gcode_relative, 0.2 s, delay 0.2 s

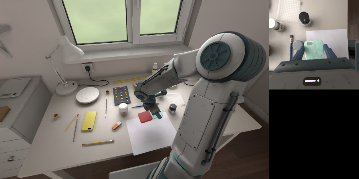R 411 -83 838, 4 -44 -90, -100 -9 0, 69. Base. Head -11 42. Camera 5 134 1421, 72 -14 -67, -20 -98 0

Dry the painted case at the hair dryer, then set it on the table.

G91 G1 X-3.5 Y5.3 Z-24.3 A0.8 B0.0 C-0.9 S65.3
